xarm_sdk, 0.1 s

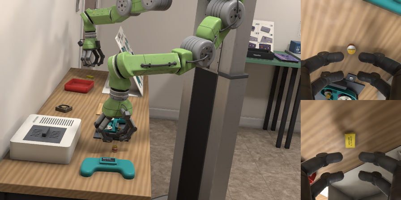R 135 -613 863, -7 20 -98, -94 -34 0, 24, tips 18 -20 131, 18 20 130, -18 20 130, -18 -20 131. L 497 176 836, -2 -6 -100, 97 -25 -1, 22, tips 18 19 131, 18 -19 130, -18 -19 131, -18 19 131. Base. Camera 1200 1224 1380, -59 -75 -30, -80 59 11
right.set_servo_cartesian([135.0, -613.3, 863.1, 179.9, 12.1, -70.0])
right.set_gripper_position(160)
right.move_thumb(18.4, -19.7, 130.7)
right.move_index(18.4, 20.0, 130.2)
right.move_middle(-18.4, 20.1, 130.3)
right.move_ring(-18.4, -20.2, 130.7)
left.set_servo_cartesian([496.7, 176.2, 835.6, -179.7, 3.8, 75.7])
left.set_gripper_position(146)
left.move_thumb(18.4, 19.0, 130.8)
left.move_index(18.4, -18.7, 130.4)
left.move_middle(-18.4, -19.3, 130.6)
left.move_ring(-18.4, 19.0, 130.6)
base.move(0.0, 0.0, 0.0)

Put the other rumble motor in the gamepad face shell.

right.set_gripper_position(159)
right.move_middle(-18.4, 20.2, 130.3)
right.move_ring(-18.4, -20.3, 130.6)
left.set_servo_cartesian([496.5, 176.2, 821.2, -179.9, 4.2, 75.6])
left.set_gripper_position(148)
left.move_thumb(18.4, 19.1, 130.8)
left.move_index(18.4, -17.9, 130.3)
left.move_middle(-18.4, -19.4, 130.5)
left.move_ring(-18.4, 19.4, 130.5)
base.move(0.1, 0.0, 0.0)
